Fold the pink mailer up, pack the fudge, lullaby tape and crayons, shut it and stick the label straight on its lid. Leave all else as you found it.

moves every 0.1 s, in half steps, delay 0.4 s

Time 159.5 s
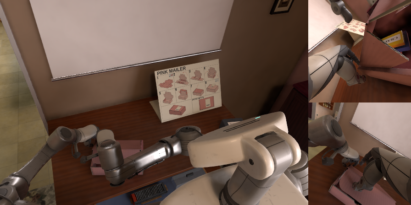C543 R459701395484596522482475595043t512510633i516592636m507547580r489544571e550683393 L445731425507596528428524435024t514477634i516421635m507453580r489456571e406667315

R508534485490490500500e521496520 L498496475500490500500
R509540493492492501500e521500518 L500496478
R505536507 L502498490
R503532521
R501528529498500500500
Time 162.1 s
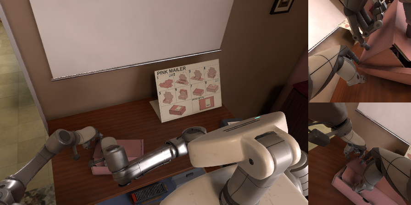C543 R459721399482598513477483596051t511505634i516596635m507547574r489545566e558687396 L443730422506596528431524432023t514477634i517424635m507453580r489456571e405665312

R506510491486500500500t499494500i499502501m500500502r500499502 L493466495
R505512493486500500500t499493500i499503501m500500504r500499504 L493464493i500499500
R503516494490500498500t499496500m500500504r500499504 L493466495
R502512498i499500501m500500503r500500503 L493466495
R502482498m500500502r500500502 L491466494
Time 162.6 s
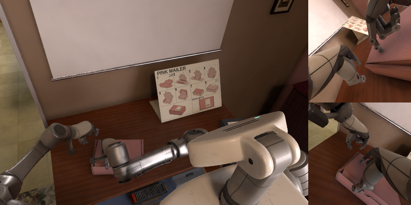C543 R460723396483598502476494597056t511503634i516603634m507547574r489545566e559690395 L439724424506596528432525431023t514477634i516423635m507453580r489456571e404662313

R504454501i500499501e490480511 L493468495
R502456500i500499500e490480511 L497480495
R502478498
hold
hold
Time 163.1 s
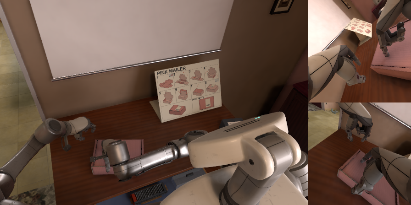C543 R460723395483598496476499597063t510498634i516606636m507547579r489544571e560691394 L437715423506596528432525431024t514477634i516422635m507453580r489456571e402656311

hold
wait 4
R502498498e498516486
Re497544457
Re493564432
R501498496e489564419
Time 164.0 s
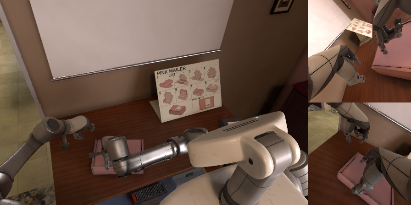C543 R460719395483598496476500597062t510498634i516605636m507547580r489544571e559688396 L436714423506596528432525431024t514477634i516422635m507453580r489456571e401655310

Re485558415
Re484550412
R504500501e487534433
Re491516466
hold
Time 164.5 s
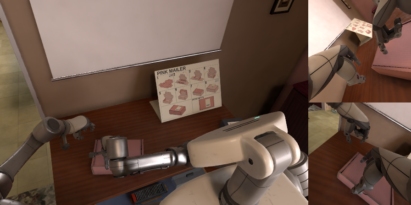C543 R460718395483598495476501597062t510498634i516605636m507547580r489544571e558699384 L436714422506596528432525431024t514477634i516422635m507453580r489456571e401655310

hold
hold
R539486472510502502500t500502500e526502525 L500496490495512505500
R579476448520506501500t501505500i501496500e553502551 L499496484491524509500
R608474445526508500500t501508500i500493500e566496565 L499494482487530508500
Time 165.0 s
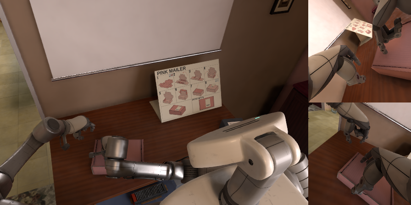C543 R460718395483598496476500597062t510498634i516605636m507547580r489544571e555707371 L436714423506596528432525431024t514477634i516422635m507453580r489456571e401655310

R614480460526506500500t501510500i500491499e563518524 L499494482487532508500
R616488484525506498500t502510500i500490499e570552471 L495494481487532508500
R617496503525508498500t502511500i500490500e580566446 L495498479487532508500
R619500517525508498500t502511500i500490500e591550466 L495496479486530510500
R618502523525508498500t502510500i500490500e601530492 L497496479486530510500
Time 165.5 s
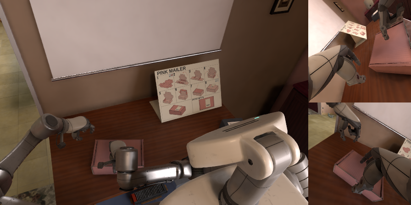C543 R473715388482598508480488597055t511503634i516600636m507547580r489544571e564707379 L436714420505597522422518440024t514477634i516422635m507453580r489456571e402654313

R619502529525508498500t499498500i500499500e608528485 L499496482486532510500
R617502529526508500500t500508499i501490499m500500499r500500499e614536458 L499498482485532508500
R617502527526508500500t499497500i500499500m500500501r500499500e620538436 L499496480485532508500
R617502527526508500500t500501500i500496500m500500501e622530423 L497496479487528508500
R617502527526508500500t500501501r500500501e628520413 L500496488493518507500
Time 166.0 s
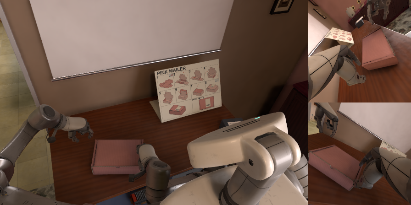C543 R502713389483594530485467593030t513519634i516584635m507547580r489544571e586719372 L434713414502599510407506463024t514477634i516422635m507453580r489456571e403650320

R619504527527508498500t501513498i501487498m500500499r500501499e633504426
R617504527529508499500t500501500i500500501m500501500r500501500e638482462
R617504529528508501500t499500500i500501500e642460487
R617504531526508500500t499496501i499505501m500500501r500500501e640446496
R617504529526508500500e634434495
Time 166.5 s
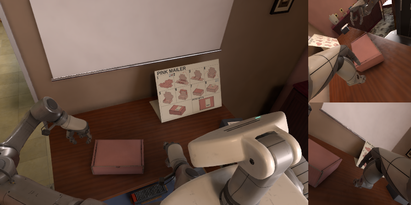C543 R531713397485585551491448585026t514520634i516579635m507547580r489543571e617727356 L433713410497600500401497487024t514477634i516422635m507453580r489456571e406648327

R617504527526508500500e627426494
R615504527526508500500e617420493
R615504529526508500500e605414493
R613504528526508500500e590414494
R615504529524508500500e578414496 L500498498
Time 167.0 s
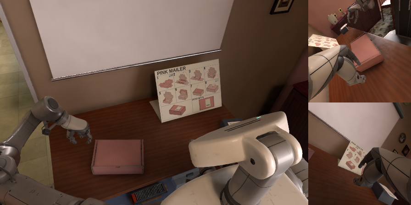C543 R561714405490571570495430571023t514523634i516578636m507547581r489544572e652716350 L433713410497600500401497487024t514477634i516422635m507453580r489456571e406648327

R613506528522508500500e565418496
R613514528520506499500e551424496
R611522528516506501500e545430497
R609532526510504500500e535438498
R607538526e529444497
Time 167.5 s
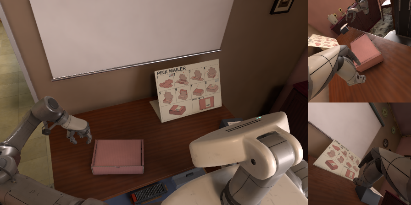C543 R590714413494554584499416554023t514523634i516578636m507547581r489544572e679694348 L433713410496600500401496487024t514477634i516422635m507453580r489456571e406648327

R608544524e523450498
R600544522e516462499
R563528512e506482499
R524510504e500498500
R502500498
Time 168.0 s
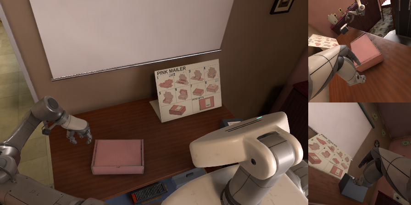C543 R618720420496543590500410543023t514523634i516578636m507547581r489544572e691675347 L433713410496600500401496487024t514477634i516422635m507453580r489456571e406648327

R498498498500502500500
hold
hold
R498500498
R496500497 L499498496
